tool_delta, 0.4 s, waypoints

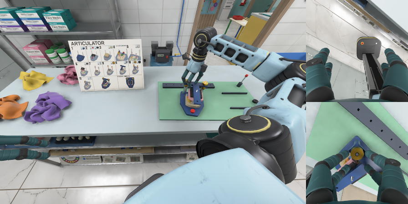R 206 384 469, 0 100 0, 81 0 59, 33, tips 18 -24 131, 19 25 131, -19 24 131, -19 -24 131. L -344 299 52, 0 100 0, 84 0 55, 112, tips 19 66 131, 19 -66 131, -19 -66 131, -19 66 131. Base. Head -33 50. Camera 513, 0 76 65, 100 0 0

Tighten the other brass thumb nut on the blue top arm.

R500507500500500458501t500500500i500501500m500500500r500500500 L500500500
